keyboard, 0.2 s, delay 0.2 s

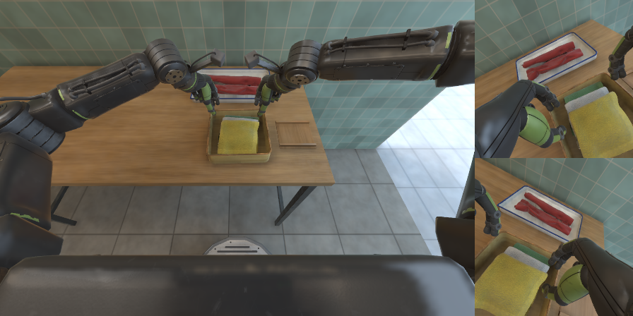R 73 385 443, -24 97 -7, 1 7 100, 35, tips 15 22 124, 23 72 125, 6 72 125, -10 40 66, -21 39 60. L -77 387 447, 27 96 -8, -1 -8 -100, 34, tips 15 -22 124, 24 -71 125, 7 -72 125, -10 -40 66, -21 -40 59. Base. Head 0 57. Camera 545, 0 84 54, 100 0 0

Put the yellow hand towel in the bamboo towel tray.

R> d15 r12 s11 l2 z42 thumb 0 -21 0 index 0 20 0 middle 0 21 0 L> a12 r13 s11 j2 z41 thumb 0 21 0 index 0 -20 0 middle 0 -21 0
